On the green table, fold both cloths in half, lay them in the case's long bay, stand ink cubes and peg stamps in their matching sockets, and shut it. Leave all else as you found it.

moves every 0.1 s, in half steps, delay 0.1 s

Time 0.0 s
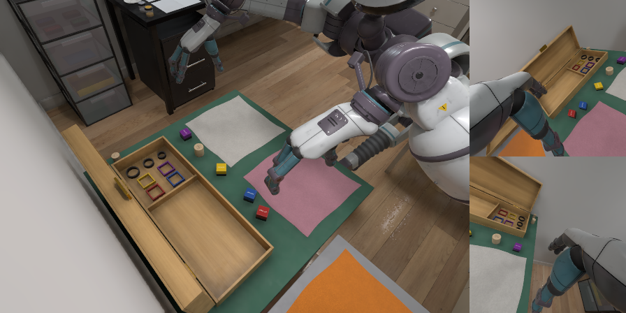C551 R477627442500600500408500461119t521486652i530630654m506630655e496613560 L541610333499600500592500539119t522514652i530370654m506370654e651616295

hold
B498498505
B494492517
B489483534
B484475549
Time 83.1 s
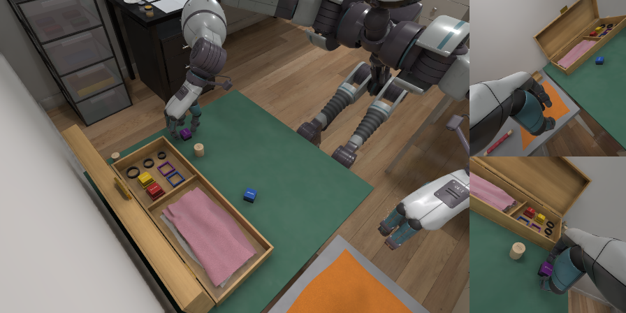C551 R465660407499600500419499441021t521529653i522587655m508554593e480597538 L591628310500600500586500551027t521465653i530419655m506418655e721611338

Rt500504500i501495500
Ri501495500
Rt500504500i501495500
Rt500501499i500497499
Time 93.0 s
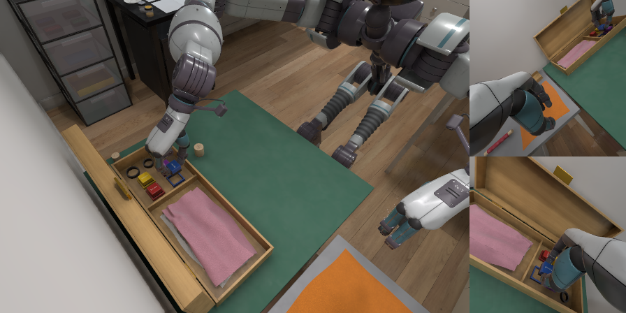C551 R463648363501600500426501433012t521535653i523580655m509556579e484590496 L591628310500600500586500551027t521465653i530419655m506418655e721610338

R501500499500500500500
hold
hold
R500520497
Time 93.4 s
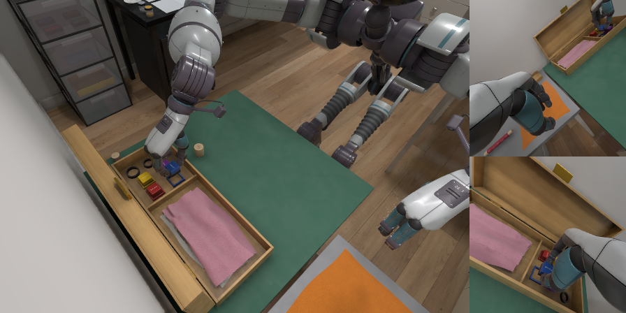C551 R462648363500600500426500433012t521535653i523580655m509556579e484591496 L591628310500600500586500551027t521465653i530419655m506418655e721610338

R500538497
R500544497500502500500
R500532497
R501524499e499508499
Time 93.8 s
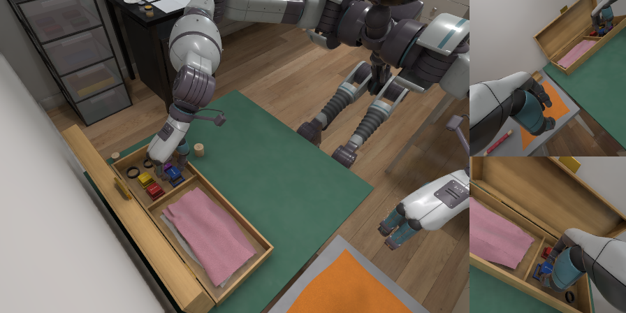C551 R462655362500600500425500434012t521535653i523580655m509556579e483594495 L591628310500600500586500551027t521465653i530419655m506418655e721610338

R501522501e499506499
R500514500e500500500
Re500500500
hold
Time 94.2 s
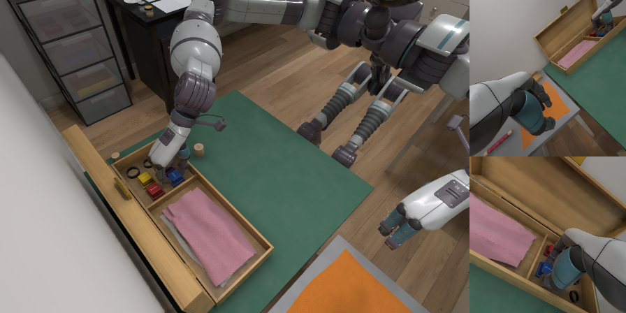C551 R462658362500600500425500434013t521535653i523580655m509556579e483595495 L591628310500600500586500551027t521465653i530419655m506418655e721611338

hold
R500500500t501509498i501492498m500500499
Rt500503499i500497499m500500499
Rt500499500i500501500m500500501
Rm500500501
Rt500499500
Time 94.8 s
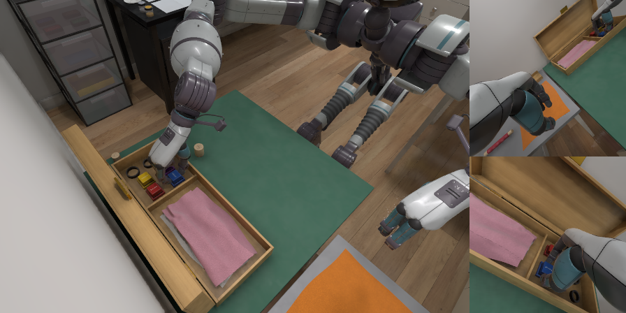C551 R462658362500600500425500434015t521534653i523582655m509555579e483595495 L591628310500600500586500551027t521465653i530419655m506418655e721611338

Rt500499500i500501500
Rt500497500i499503500
Rt500497500
Rm500500501
Ri500501500m500499502
R500496500
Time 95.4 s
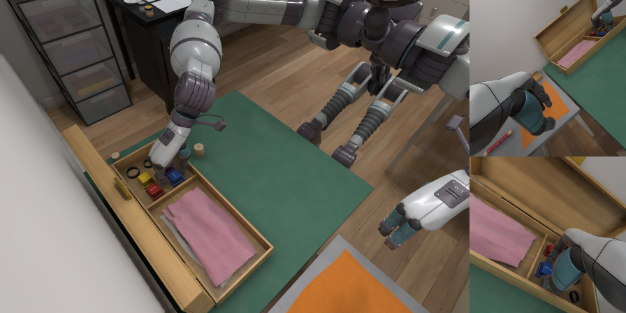C551 R462658362500600500425500434018t521531653i523585655m509555580e483595495 L591628310500600500586500551027t521465653i530419655m506418655e721611338

R501476501
R503454503m500500501
R508438514500506500500m500500503e504464513
R515442530500516500500m500500507
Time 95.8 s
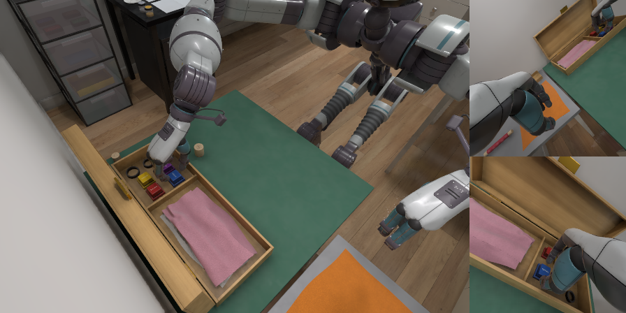C551 R463652363500600500425500434019t521530653i523585655m509555582e483594496 L591628310500600500586500551027t521465653i530419655m506418655e721611338

R525462550500526500500m500500507
R535488566501534501500m499500507
R536502573501536501500m499499504e497480538
R537502575503538500500m500500503e499480534
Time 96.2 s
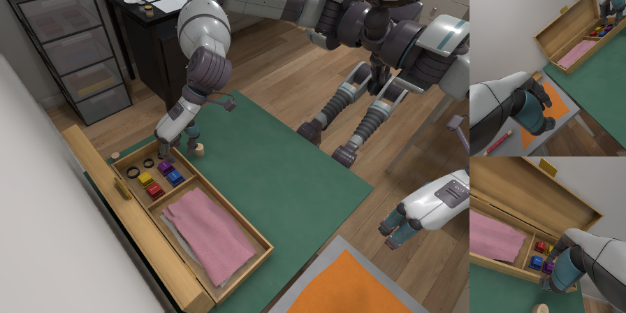C551 R469646374500600499413499450019t521530653i523585655m509554590e483588502 L591628310500600500586500551027t521465653i530419655m506418655e721611338

R538500572501538499500e499484531
R536504568503534500500e499490523
R527510552503526500500e500494514
R519516535503518500500m500500501e500498506
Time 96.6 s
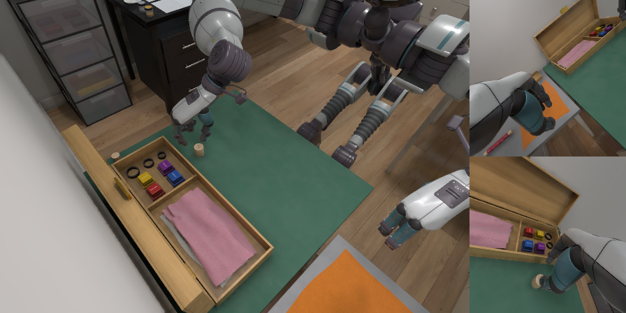C551 R476646388499600499404499473019t521530653i523585655m509554592e483585509 L591628310500600500586500551027t521465653i530419655m506418655e721611338

R508514517501510499500
R503508506
hold
hold
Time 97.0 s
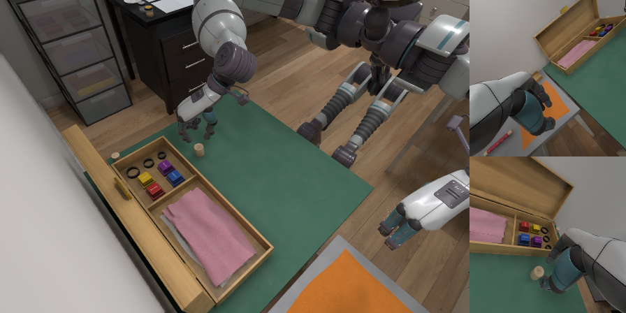C551 R478648391500600499402500478019t521530653i523585655m509554593e482585510 L591628310500600500586500551027t521465653i530419655m506418655e721611338

R502518493503500500500t500498500i499502500
R503534486503502500500t500496500i499504500
R503544489
R502538496
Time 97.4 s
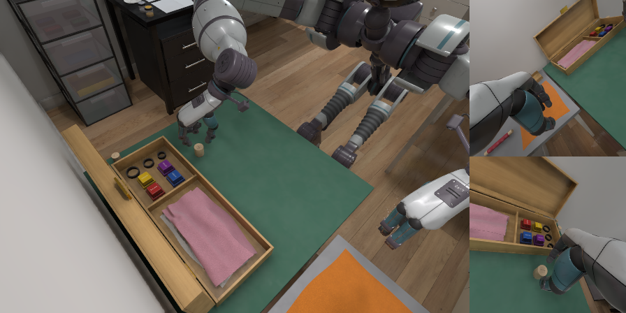C551 R478653389500600501402500479023t521528653i522588655m509554593e482586508 L591628310500600500586500551027t521465653i530419655m506418655e721611338

R500522500
Re500498500
hold
hold
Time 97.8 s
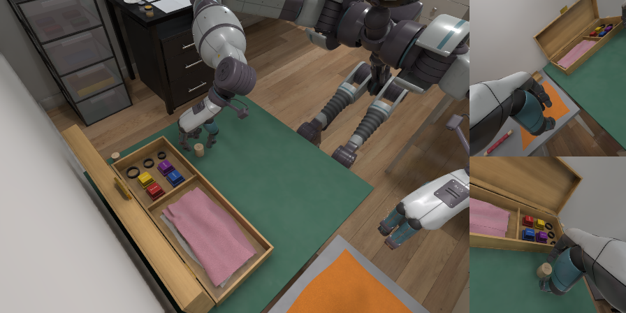C551 R478656389500600501402500479025t521526653i522589655m509554593e482589507 L591628310500600500586500551027t521465653i530419655m506418655e721611338

Rt500503500i500497500
R500502500t501506500i501494500
hold
Rt501504500i501494500
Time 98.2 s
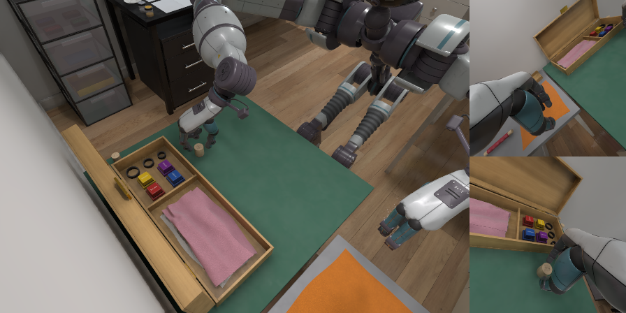C551 R478657389500600501402500479020t521530653i523585655m509554593e482588507 L591628310500600500586500551027t521465653i530419655m506418655e721611338

Rt500503500i501494500
Rt500503500
Rt500504500i500497500
Rt500501500i500497499
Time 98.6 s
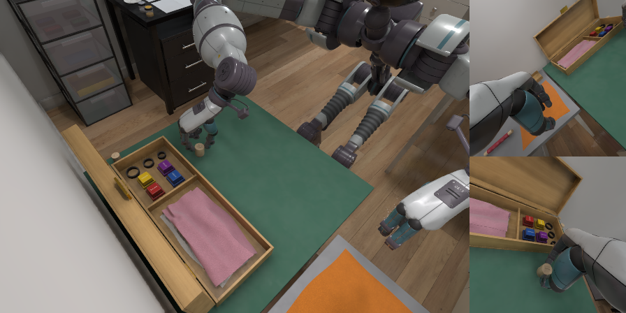C551 R478657389500600501402500479014t522533653i523581655m509554593e482588507 L591628310500600500586500551027t521465653i530419655m506418655e721611338

R500496500t500503499i500494498m500500497
R500474500m500499496
R497448500t500506499i501494499
R490428495m500500496e508466500
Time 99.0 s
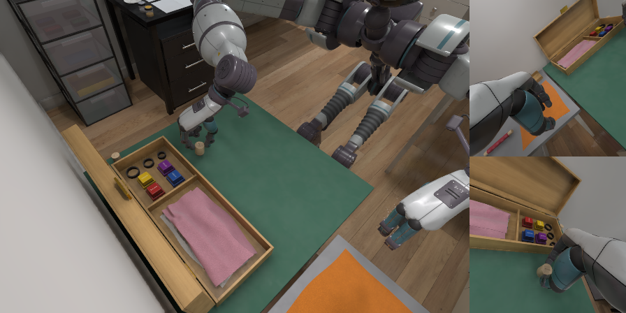C551 R478653389500600501402500479014t522532653i523579654m509554590e482588507 L591628310500600500586500551027t521465653i530419655m506418655e721611338

R475426488m500500496e510462499
R444450476498500504500m500500496
R416480464498500507500
R401502459500500508500m500501497e502510470
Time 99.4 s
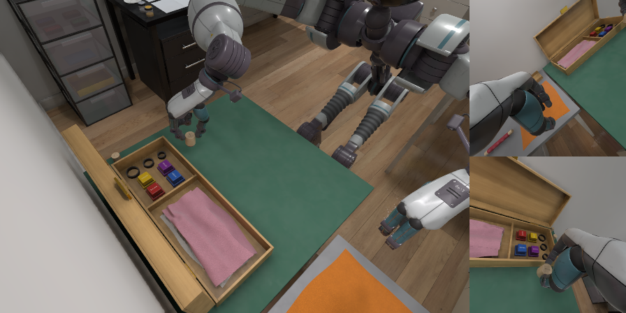C551 R470641386498600500402498479013t521533653i523579655m509554585e484582507 L591628310500600500586500551027t521465653i530419655m506418655e721611338

R398504456498500510500e504508469
R399500457497500511500e504512466
R402500458497500511500e505512462
R402504458497500511500e505516459
